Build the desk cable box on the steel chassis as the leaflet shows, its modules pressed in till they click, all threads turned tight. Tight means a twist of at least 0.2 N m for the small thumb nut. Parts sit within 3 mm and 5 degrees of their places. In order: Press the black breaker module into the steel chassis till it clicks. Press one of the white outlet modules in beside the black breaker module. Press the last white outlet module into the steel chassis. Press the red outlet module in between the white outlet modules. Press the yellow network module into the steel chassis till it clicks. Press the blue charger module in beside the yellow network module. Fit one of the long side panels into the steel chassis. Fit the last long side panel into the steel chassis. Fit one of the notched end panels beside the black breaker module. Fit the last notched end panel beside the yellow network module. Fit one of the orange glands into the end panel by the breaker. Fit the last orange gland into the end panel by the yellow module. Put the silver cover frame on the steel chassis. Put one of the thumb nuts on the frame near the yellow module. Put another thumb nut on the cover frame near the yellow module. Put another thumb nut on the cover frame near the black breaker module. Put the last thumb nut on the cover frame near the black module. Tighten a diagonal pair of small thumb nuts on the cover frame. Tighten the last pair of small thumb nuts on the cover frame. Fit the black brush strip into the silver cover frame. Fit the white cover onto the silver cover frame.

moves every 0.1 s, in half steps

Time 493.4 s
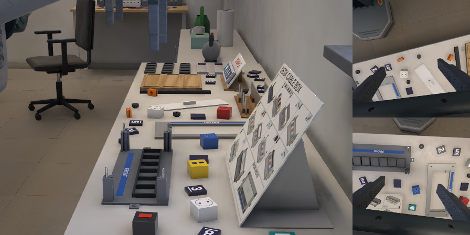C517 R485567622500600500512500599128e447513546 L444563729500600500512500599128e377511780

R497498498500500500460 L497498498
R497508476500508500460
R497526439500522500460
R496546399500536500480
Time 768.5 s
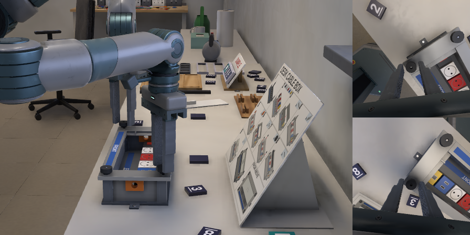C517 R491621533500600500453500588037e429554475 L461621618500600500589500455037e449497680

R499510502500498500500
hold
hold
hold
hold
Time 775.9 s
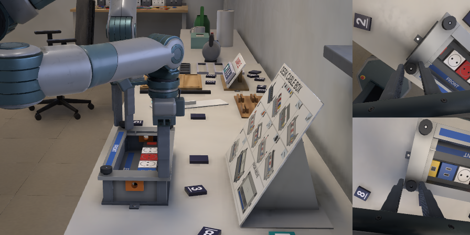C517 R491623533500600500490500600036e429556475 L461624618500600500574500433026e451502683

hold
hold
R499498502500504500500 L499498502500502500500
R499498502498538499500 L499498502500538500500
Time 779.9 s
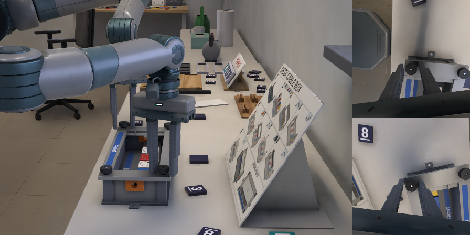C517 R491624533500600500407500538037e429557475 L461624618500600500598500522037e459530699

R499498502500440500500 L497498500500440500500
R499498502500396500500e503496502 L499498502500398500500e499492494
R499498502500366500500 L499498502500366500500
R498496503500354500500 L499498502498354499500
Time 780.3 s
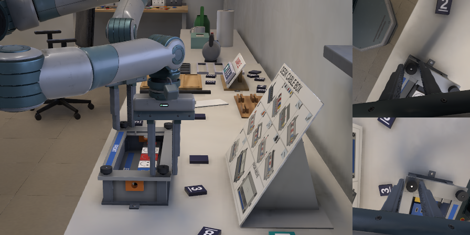C517 R491624533499600500400499495037e429557475 L461624618500600500580500561037e459529698

R496496502500350500500 L499498502498350499500e497484493
R499496502501350498500 L499498502498348499500
R499498502501348498500 L499498502500348500500
R499498502501348498500e502496501 L497498500500348500500e498482489
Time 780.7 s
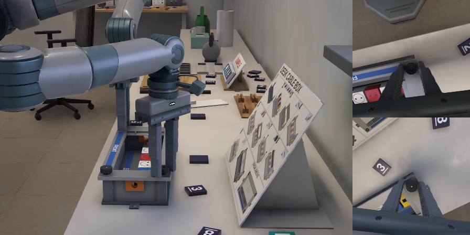C517 R491624533500600500444500417037e429557475 L461624618501600500499500600037e459526697

R499498502500348500500 L499498502500348500500
R499498502500348500500 L499498502498348499500e495478489
R499496502500348500500 L496498502498348499500
R497498500500348500500 L498498503498348499500
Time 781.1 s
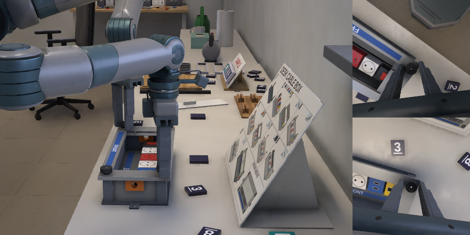C517 R491624533500600500513500401037e429556475 L461624618501600501433500574037e458522695

R497496500500348500500 L497498500498350499500e495478489
R496498502500348500500 L499498502498350499500
R498498503500350500500e503496502 L499498502500348500500e496476485
R498498503500350500500 L499498502498348499500
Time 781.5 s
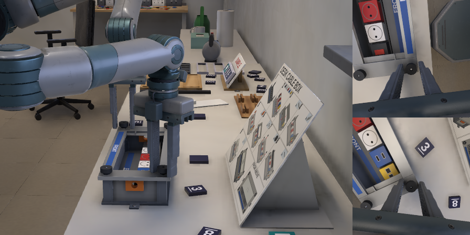C517 R491624533500600500587500452037e429556475 L461624618500600501400500490037e457519694

R499496502500348500500 L499498502498348499500e493474485
R499498502500348500500 L497500500498348499500
R499498502500348500500 L498498503498348499500e493474483
R499498502500348500500 L497498500498348499500e493472483
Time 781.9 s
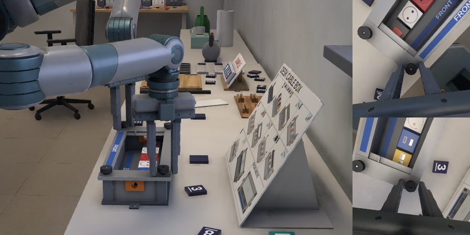C517 R491624533500600500595500532037e429556475 L461624618501600500440501420037e456514691

R499498502500348500500 L498498503500348500500e491468479
R497498500500348500500 L499498502498348499500
R497498500500348500500 L499498502500348500500
R497496500500348500500e505496503 L499498502498348499500e488466472
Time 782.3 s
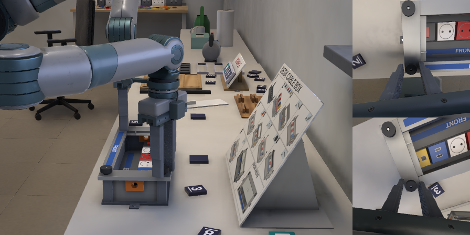C517 R491624533500600500540500592037e429556475 L461624618500600500519500402037e454509688

R498498503500358500500 L497498500500360500500
R498496503498400499500 L498498503500400500500
R498498503498444499463 L498498503500444500463
hold
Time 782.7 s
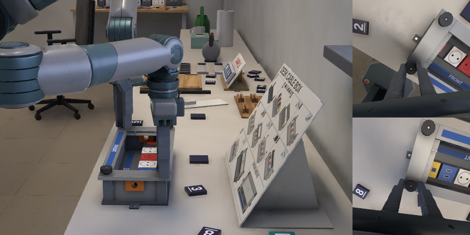C517 R491624533500600500488500599024e429555475 L461624618500600500566500425025e453504684

R499498502 L499498502
hold
R499498502500510500500 L499498502500510500500
R499498502500550500500 L499498502500550500500
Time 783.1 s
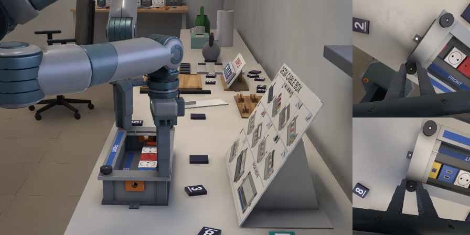C517 R491624533500600500489500599024e429555475 L461624618500600500566500424024e453504684

R499498502500594500500 L499498502500594500500
R498498503500630500500 L499498502500630500500e514536525
R498498503500644500500 L499498502500644500500
R498498503500650500500e505498503 L499498502500650500500e510528517
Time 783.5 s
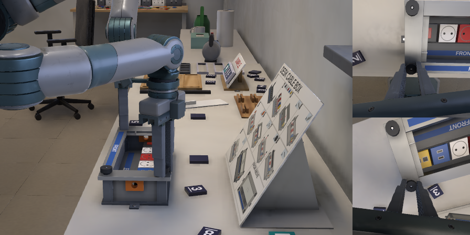C517 R491624533500600500553500585024e429556475 L461624618500600501504501400024e454508687

R498498503500650500500 L499498502500650500500
R498498503500652500500 L499498502500652500500
R499498504500652500500 L499498502500652500500
R499498504500652500500 L499498502500652500500
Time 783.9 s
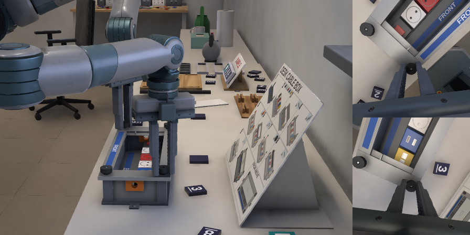C517 R491624533500600500598500518024e429556475 L461624618501600500429501429024e456513691

R499498504500652500500e503500502 L499498502502652501500e510532517
R499498504501652498500 L499498502502652501500
R499498504501652498500 L499498502502652501500
R500498503501652498500 L497498500500652500500
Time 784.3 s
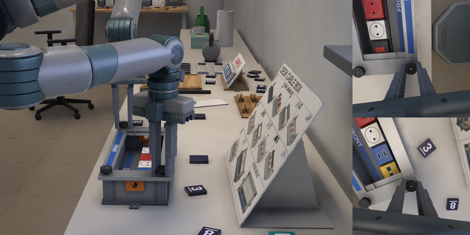C517 R491624533500600500580500440024e429556475 L461624618500600500400500505024e457518694

R500498503500652500500 L497498500500652500500e507528510
R500498503498652499500 L497500500500652500500
R500498503498652499500 L497500500500652500500
R500498503498652499500e505500503 L497500500500652500500e505524506
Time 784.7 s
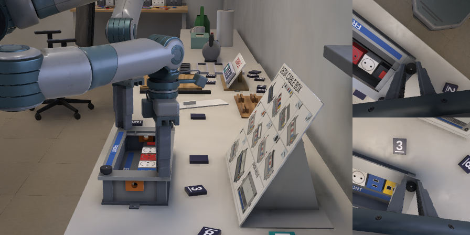C517 R491624533499600500509500400024e429557475 L461624618500600500436500577024e458523696

R500498503498652499500 L497500500502652501500
R500498503498652499500 L497500500502652501500
R500498503498652499500 L499500502502652501500e505522506
R500498503498652499500 L499500502500652500500
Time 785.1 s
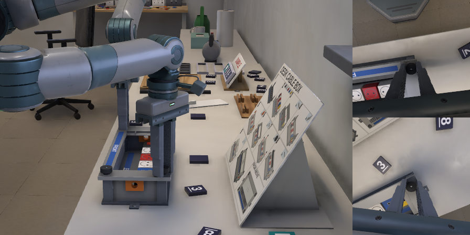C517 R491624533500600500433500426024e429557475 L461624618500600500514500599024e459526697

R500498503498652499500 L499500502500652500500
R500498503498652499500e505500503 L499500502500652500500e503518502
R500498503498652499500 L499500502501652498500
R500498503498646499500 L499500502501646498500
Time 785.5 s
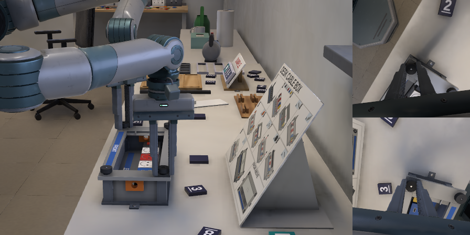C517 R491624533500600500400500500024e429557475 L461624618500600500582500557024e459529698

R499498502500610500500 L499500502501610498500
L499500502501566498500
R499498502500528500500
hold
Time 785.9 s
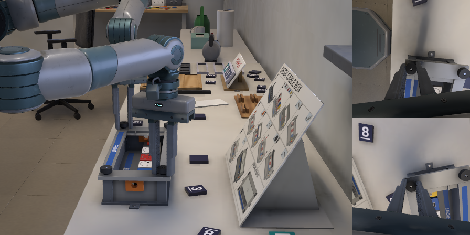C517 R491624533500600500407500537024e429558475 L461624618500600500598500522024e460531699

hold
hold
hold
R499498502500500500513 L499500502501500498513
hold
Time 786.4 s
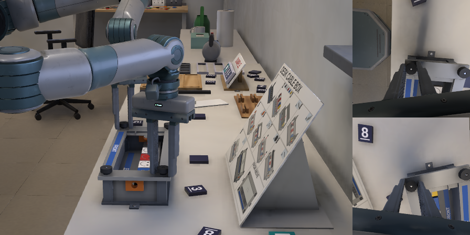C517 R491624533500600500407500537037e429558475 L461624618500600500598500521037e460531699

hold
hold
R499498502500478500500 L498498503500478500500
R499498502500436500500 L498498503500436500500e500492497
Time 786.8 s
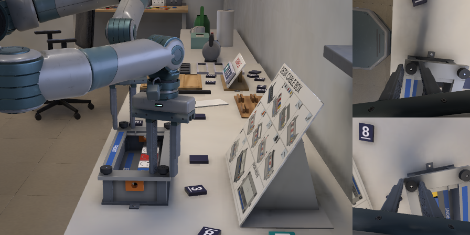C517 R491624533500600500405500532037e429558475 L461624618500600500596500526037e460531698

R499498502500392500500 L499498502500392500500
R498498503500364500500 L497498500498364499500e498484496
R497498500498354499500 L497498500498354499500
R497496500498350499500e503494502 L497498500498350499500e497484493
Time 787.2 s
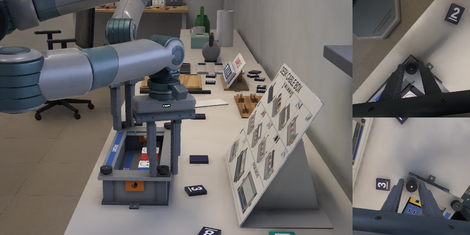C517 R491624533500600500407500463037e429558475 L461624618501600500556499583037e459528698

R499496502500348500500 L499498502500348500500
R499496502500348500500 L499498502500348500500e498484489
R499498502500348500500 L499500502498348499500
R499498502500348500500 L499500502498348499500e496480492
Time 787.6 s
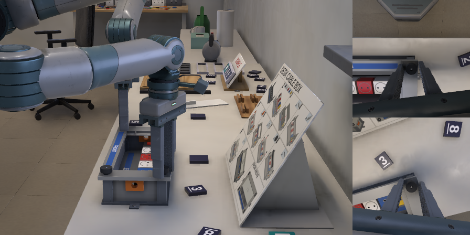C517 R491624533500600500465500406037e429557475 L461624618500600501477500597037e459525696

R498498503500348500500 L499498502498348499500
R498496503500348500500e502494501 L499498502498348499500
R499496502500348500500 L498498503500348500500e497480490
R499496502500348500500 L498498503498348499500
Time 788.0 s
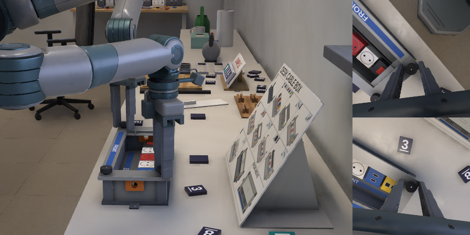C517 R491624533500600500546500411037e429556475 L461624618501600501412500548037e458522695

R499498502500350500500 L499498502498348499500e497478488
R499500502500350500500 L497500500498348499500
R497498500500348500500 L497498500497348500500e494476488
R497498500500348500500 L499498502498348499500
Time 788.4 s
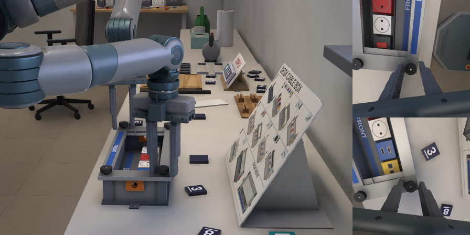C517 R491624533500600500596500473037e429556475 L461624618500600500405500468037e457518693

R496496502499348502500 L500498503498348499500
R498498503499348502500 L499500502500348500500e494474481
R498498503499348502500 L499498502498348499500
R499498502500348500500 L499498502500348500500
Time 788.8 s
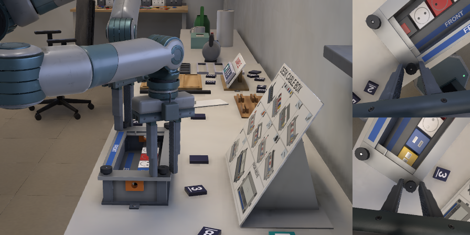C517 R491624533500600500585500553037e429556475 L461624618500600500460500408037e456513691

R499498502500348500500 L499498502498350499500e491470479
R499498502500348500500 L499498502500348500500
R499498502500348500500 L497498500500348500500
R499496502500362500500e503494502 L499498502500362500500
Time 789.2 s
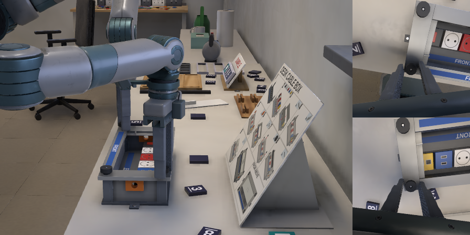C517 R491624533500600500518500598037e429556475 L461624618500600500541500409037e454508687

R499496502500404500500 L496498502500404500500e492478480
R499496502500448500463 L498498503500448500463
L498498503500480500500
hold
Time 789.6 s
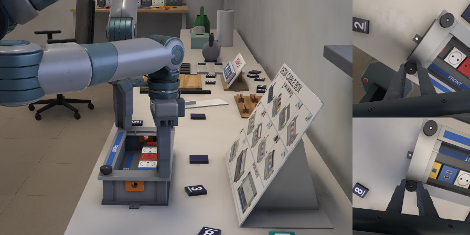C517 R491624533500600500486500599026e429555475 L461624618500600500567500426026e453505685

hold
R498498503498514499500 L499500502500514500500
R498498503498556499500 L499500502500556500500
R498498503498600499500 L499500502500598500500
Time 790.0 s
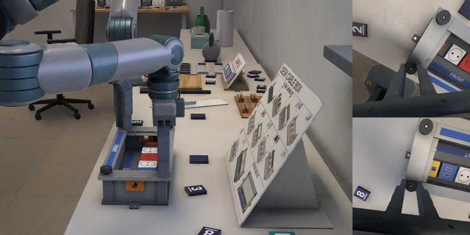C517 R491624533500600500500500600026e429555475 L461624618500600500556500417026e453505685

R498498503500632500500 L499500502500630500500e514538522
R498498503500646500500 L499500502500646500500
R498498503500650500500 L499500502500650500500
R498498503500652500500 L499500502500652500500e513538519
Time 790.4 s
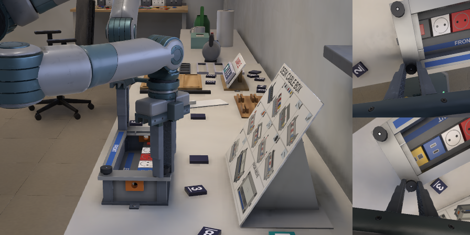C517 R491624533500600500570500571026e429555475 L461624618500600500482500402026e455511689

R498498503500652500500 L499500502500652500500
R498498503500654500500 L499500502500652500500
R499498504500654500500 L499500502500652500500e510534514
R499498504500654500500 L499500502500652500500
